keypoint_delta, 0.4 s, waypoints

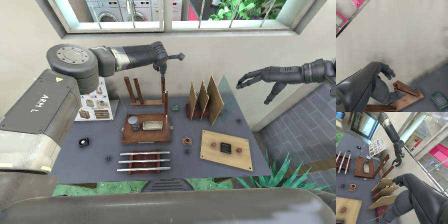R 330 337 330, -17 98 12, -82 -21 53, 96, tips 15 -12 123, 21 106 124, 4 106 125, -13 107 122, -28 104 102. L -31 454 601, 0 100 4, 4 4 -100, 39, tips 15 -20 124, 24 -74 126, 6 -74 125, -10 -41 66, -21 -39 60. Base. Head -2 54. Camera 711, 0 81 58, 100 0 0

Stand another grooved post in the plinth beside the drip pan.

R500500500t500500500r500500500 L500536500500500500500500500t500500500i500499500r500500500l500500500 B500500500 E500500
